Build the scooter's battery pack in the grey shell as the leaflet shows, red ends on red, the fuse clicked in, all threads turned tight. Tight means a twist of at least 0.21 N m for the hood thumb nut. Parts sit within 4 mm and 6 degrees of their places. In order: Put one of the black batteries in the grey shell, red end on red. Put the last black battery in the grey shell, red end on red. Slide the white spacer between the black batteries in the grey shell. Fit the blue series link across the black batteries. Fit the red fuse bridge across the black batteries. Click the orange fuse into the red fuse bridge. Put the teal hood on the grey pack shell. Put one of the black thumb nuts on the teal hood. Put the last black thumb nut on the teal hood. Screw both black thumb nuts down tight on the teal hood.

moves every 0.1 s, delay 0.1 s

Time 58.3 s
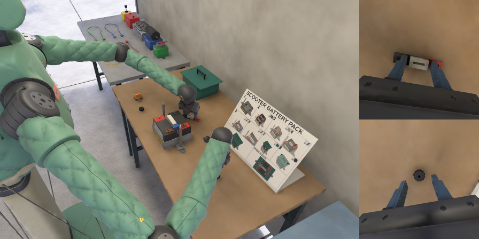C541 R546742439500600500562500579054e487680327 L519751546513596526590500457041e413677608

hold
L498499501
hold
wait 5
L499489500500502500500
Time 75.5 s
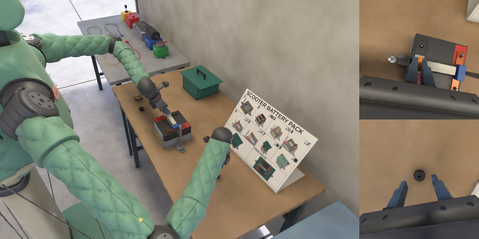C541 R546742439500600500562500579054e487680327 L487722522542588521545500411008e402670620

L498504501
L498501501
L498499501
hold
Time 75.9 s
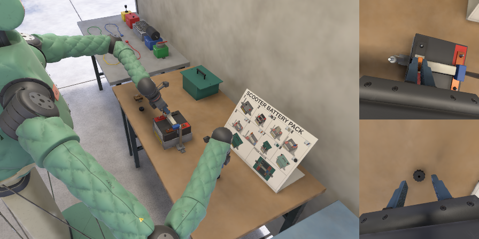C541 R546742439500600500562500579054e487680327 L487722522542588521545500411008e402670620

hold
hold
hold
hold
L499498500
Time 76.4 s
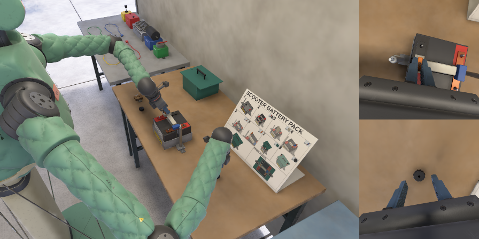C541 R546742439500600500562500579054e487680327 L487722522542588521545500411008e402670620

L499498499
L500498499
hold
hold
hold
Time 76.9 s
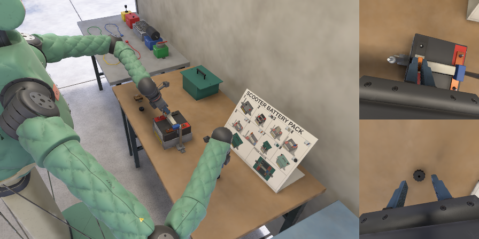C541 R546742439500600500562500579054e487680327 L487722522542588521545500411008e402670620

L498499501500500500516
hold
hold
hold
L499493500
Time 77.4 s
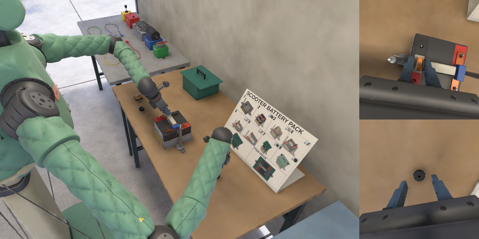C541 R546742439500600500562500579054e487680327 L487722522541589521545500411024e402670620

L499482500
L499471501500502500522
L500465502500504499500e503480505
L503460507500509499500e498473510
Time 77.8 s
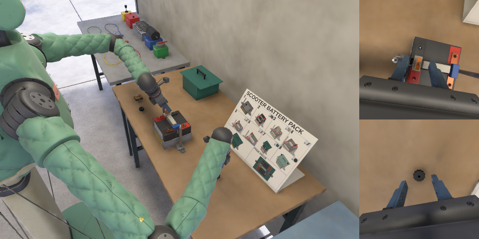C541 R546742439500600500562500579054e487680327 L487714522542588520543500410046e403667620

L507457514501514499500e490471515
L511459523501518498500e480471519
L515464532500519498500e472471522
L519474540500520498500
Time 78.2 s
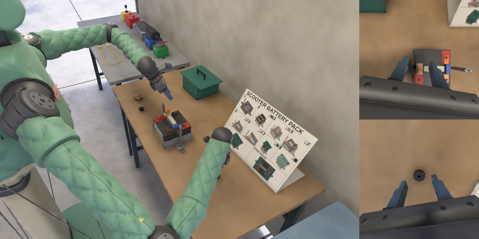C541 R546742439500600500562500579054e487680327 L492698529547587512523501403046e398655627

L521483543500520498500
L521491543500519498500
L522496545500520498500
L521500545500520498500
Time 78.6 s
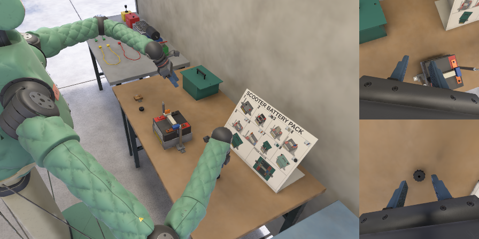C541 R546742439500600500562500579054e487680327 L501692547551586498495501400046e384647635

L521502546499520498500
L521505544499519498500e488500504
L520508544500519498500e494500502
L520509544500519498500
